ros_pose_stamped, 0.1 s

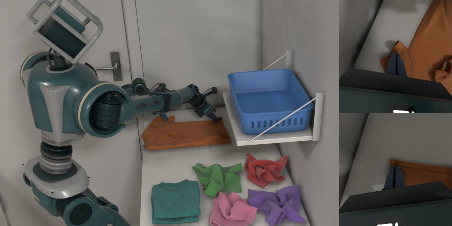R 700 -40 777, 56 -12 -82, -21 -98 0, 4. L 551 141 777, 45 -22 -87, -45 -89 -1, 2. Base. Camera -594 -1406 1845, 53 70 -48, 77 -64 -8
right_pose: {position: {x: 0.7003, y: -0.0399, z: 0.7774}, orientation: {x: 0.948, y: -0.101, z: 0.301, w: 0.032}}
right_gripper: {position: 0.0040}
left_pose: {position: {x: 0.5506, y: 0.1411, z: 0.7772}, orientation: {x: 0.940, y: -0.225, z: 0.250, w: 0.057}}
left_gripper: {position: 0.0024}
base: {forward: 0.0000, left: 0.0000, turn_left: 0.000}

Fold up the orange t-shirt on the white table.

right_pose: {position: {x: 0.6992, y: -0.0404, z: 0.7740}, orientation: {x: 0.949, y: -0.102, z: 0.297, w: 0.029}}
right_gripper: {position: 0.0059}
left_pose: {position: {x: 0.5496, y: 0.1410, z: 0.7733}, orientation: {x: 0.941, y: -0.225, z: 0.245, w: 0.054}}
left_gripper: {position: 0.0045}
base: {forward: -0.0001, left: -0.0002, turn_left: 0.000}
